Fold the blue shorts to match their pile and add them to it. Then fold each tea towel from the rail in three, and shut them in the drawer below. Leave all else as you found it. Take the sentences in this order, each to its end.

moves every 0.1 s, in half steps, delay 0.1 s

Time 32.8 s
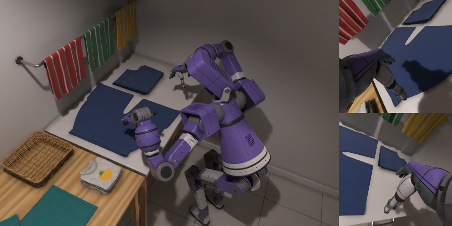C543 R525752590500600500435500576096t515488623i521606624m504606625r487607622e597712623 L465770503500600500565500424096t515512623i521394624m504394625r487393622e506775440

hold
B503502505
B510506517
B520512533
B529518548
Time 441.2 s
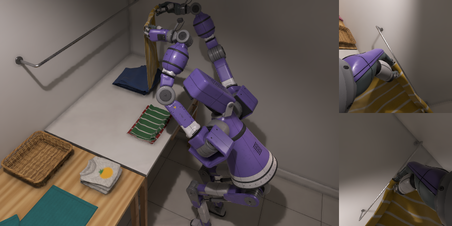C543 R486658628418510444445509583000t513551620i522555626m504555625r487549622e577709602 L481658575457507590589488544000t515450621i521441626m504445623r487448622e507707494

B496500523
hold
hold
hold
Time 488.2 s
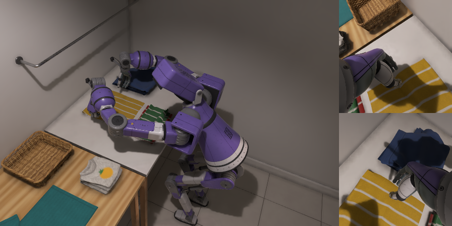C543 R433779609467586460531550581030t515525624i521569625m504569625r487570622e513742620 L406779549510586551543450575030t515476624i521430625m504431625r487430622e449740480

R496498501504494499500t500499500i500501500 L495498503497506504500
R492496501507490497500 L493498505495510503500
R490496502509488497500m500501500 L491498509491512505500t500501500m500499500r500499500
R487498504510484498500 L488498510491516507500
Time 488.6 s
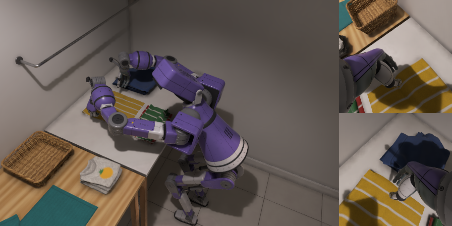C543 R432779609471588462526546585031t515524624i521570625m504569625r487570622e512741619 L405779549511587547548454574030t515476624i521430625m504431625r487430622e449740481

R485498504512480498500t500499500i500501500r500501500 L488498512489520508500i500499500r500499500e503488523
R483496503515478496500 L488496512489522508500e502484525
R483496503517476497500m500501500e488484484 L487494516486524510500t500501500m500499500r500499500
R481496503517476497500 L485496516486524510500
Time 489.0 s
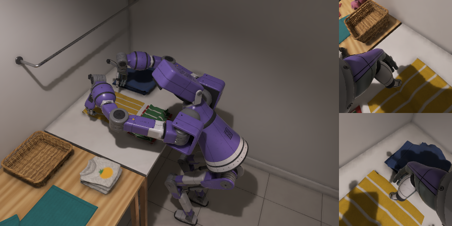C543 R429779610479592466514537592032t515523624i521571625m504570625r487571622e509740616 L402778552512592538561463570032t515476624i521430625m504430625r487429622e450737486

R481496505517476497500t500499500i500501500r500501500 L486498514486524510500i500499500
R481500503517476495500 L486500514486524510500
R483498503517476497500t500499500m500501500 L486498514486524510500t501501500m500499500r500499500
R484498501515476496500 L488498514488524510500
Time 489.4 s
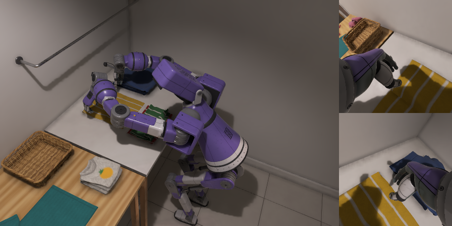C543 R425778611487596475498525597034t515523624i521572625m504571625r487572622e506737612 L399778554511596526576475560033t514477624i521429625m504429625r487428622e451735492

R484498501517476497500t500499500i500501500r500501500 L488498514488524510500t500501500i500499500
R482498501517476497500 L488498514486524510500t500501500
R484498501517478497500t500499500m500501500 L488500512486524510500t500501500m500499500r500499500
R484500501517476497500 L488500514486524510500
